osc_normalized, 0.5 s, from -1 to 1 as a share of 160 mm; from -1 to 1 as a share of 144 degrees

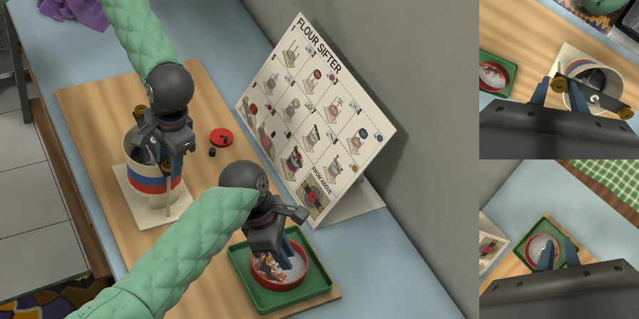R 958 -34 158, 46 -9 -88, -19 -98 0, 20. L 722 162 192, 0 0 -100, -61 79 0, 38. Base. Camera 779 -906 1369, 5 68 -73, 100 0 7

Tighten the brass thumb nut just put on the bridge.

[0.000, 0.000, 0.000, 0.000, 0.000, 0.000, 0.63, 0.000, -0.002, 0.002, -0.001, 0.001, 0.000, 1.00, 0.000, 0.000, 0.000]
